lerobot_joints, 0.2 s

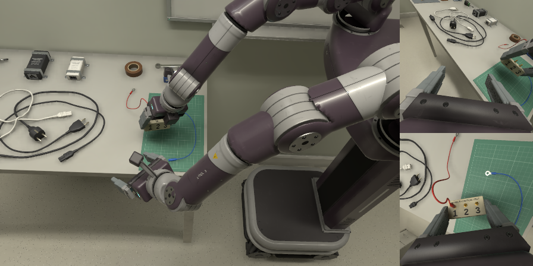R joints -27 80 -8 69 -38 29 -54, 609 12 68, 37 -15 -92, -87 -41 -29, 80. L joints 15 62 36 49 -87 -43 -137, 653 190 95, 60 -55 -58, -67 -74 0, 94. Torso joints 770. Camera 513 578 834, -3 -57 -82, -100 -1 5
{"right_j1.pos": -26.7, "right_j2.pos": 79.5, "right_j3.pos": -8.3, "right_j4.pos": 68.7, "right_j5.pos": -38.3, "right_j6.pos": 29.3, "right_j7.pos": -53.9, "right_grip.pos": 85, "left_j1.pos": 15.0, "left_j2.pos": 61.6, "left_j3.pos": 35.8, "left_j4.pos": 48.8, "left_j5.pos": -86.5, "left_j6.pos": -43.4, "left_j7.pos": -136.9, "left_grip.pos": 100, "t1.pos": 770.3}

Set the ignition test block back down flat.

{"right_j1.pos": -29.3, "right_j2.pos": 80.3, "right_j3.pos": -8.0, "right_j4.pos": 67.7, "right_j5.pos": -45.8, "right_j6.pos": 34.1, "right_j7.pos": -53.2, "right_grip.pos": 74, "left_j1.pos": 15.0, "left_j2.pos": 61.6, "left_j3.pos": 35.8, "left_j4.pos": 48.8, "left_j5.pos": -86.5, "left_j6.pos": -43.4, "left_j7.pos": -136.9, "left_grip.pos": 100, "t1.pos": 770.3}
